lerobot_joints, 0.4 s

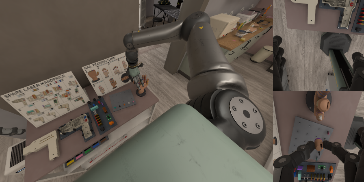R joints 108 46 -120 98 -73 11 -51, 532 -307 213, -4 -1 -100, -98 -18 4, 11, tips 0 -15 144, 23 79 145, 0 14 146, -23 87 142. L joints -17 134 23 124 -64 34 -123, 427 339 391, 0 0 -100, 0 -100 0, 126, tips 0 76 145, 23 -74 147, 0 -74 147, -23 -74 147. Torso joints 817. Base. Head -35 53. Camera 116 -43 746, 49 -34 -80, -57 -82 0
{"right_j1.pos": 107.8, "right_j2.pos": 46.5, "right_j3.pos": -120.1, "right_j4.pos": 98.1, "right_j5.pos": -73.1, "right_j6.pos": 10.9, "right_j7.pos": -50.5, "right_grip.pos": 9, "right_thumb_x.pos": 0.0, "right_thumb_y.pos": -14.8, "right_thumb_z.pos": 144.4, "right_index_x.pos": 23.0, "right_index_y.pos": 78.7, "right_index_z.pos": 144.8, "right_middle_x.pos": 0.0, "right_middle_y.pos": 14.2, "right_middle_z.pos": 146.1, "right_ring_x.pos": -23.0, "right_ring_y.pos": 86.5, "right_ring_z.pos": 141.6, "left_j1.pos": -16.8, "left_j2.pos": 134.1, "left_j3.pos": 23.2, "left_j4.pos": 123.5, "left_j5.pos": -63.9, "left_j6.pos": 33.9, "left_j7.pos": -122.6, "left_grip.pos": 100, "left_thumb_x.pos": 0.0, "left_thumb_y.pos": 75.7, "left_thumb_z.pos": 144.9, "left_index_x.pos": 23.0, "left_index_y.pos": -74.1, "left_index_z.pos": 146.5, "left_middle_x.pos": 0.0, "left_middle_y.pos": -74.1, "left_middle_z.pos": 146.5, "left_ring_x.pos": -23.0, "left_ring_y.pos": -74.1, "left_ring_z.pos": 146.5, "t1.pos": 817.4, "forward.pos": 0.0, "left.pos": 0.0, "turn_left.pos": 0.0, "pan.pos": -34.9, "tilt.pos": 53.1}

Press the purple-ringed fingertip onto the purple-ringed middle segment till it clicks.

{"right_j1.pos": 113.1, "right_j2.pos": 50.4, "right_j3.pos": -123.4, "right_j4.pos": 95.9, "right_j5.pos": -75.2, "right_j6.pos": 14.7, "right_j7.pos": -42.4, "right_grip.pos": 0, "right_thumb_x.pos": 0.0, "right_thumb_y.pos": -7.1, "right_thumb_z.pos": 141.7, "right_index_x.pos": 23.0, "right_index_y.pos": 78.9, "right_index_z.pos": 144.8, "right_middle_x.pos": 0.0, "right_middle_y.pos": 2.9, "right_middle_z.pos": 141.2, "right_ring_x.pos": -23.0, "right_ring_y.pos": 88.0, "right_ring_z.pos": 139.4, "left_j1.pos": -16.9, "left_j2.pos": 134.1, "left_j3.pos": 23.1, "left_j4.pos": 123.5, "left_j5.pos": -63.8, "left_j6.pos": 33.8, "left_j7.pos": -122.6, "left_grip.pos": 100, "left_thumb_x.pos": 0.0, "left_thumb_y.pos": 75.7, "left_thumb_z.pos": 144.9, "left_index_x.pos": 23.0, "left_index_y.pos": -74.1, "left_index_z.pos": 146.5, "left_middle_x.pos": 0.0, "left_middle_y.pos": -74.1, "left_middle_z.pos": 146.5, "left_ring_x.pos": -23.0, "left_ring_y.pos": -74.1, "left_ring_z.pos": 146.5, "t1.pos": 818.1, "forward.pos": 0.0, "left.pos": -0.2, "turn_left.pos": 0.0, "pan.pos": -34.8, "tilt.pos": 53.1}
